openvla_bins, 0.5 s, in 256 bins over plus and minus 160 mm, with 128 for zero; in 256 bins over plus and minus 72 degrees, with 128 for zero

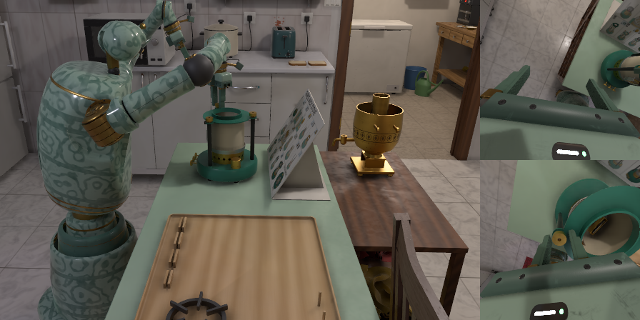R -80 -207 1619, -1 91 41, 61 33 -72, 34. L -215 -421 1822, 41 80 44, 18 40 -90, 110. Base. Camera 705, 1 -91 -41

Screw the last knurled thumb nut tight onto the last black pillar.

128 129 128 128 128 128 0 128 128 128 128 128 128 255 128 128 128
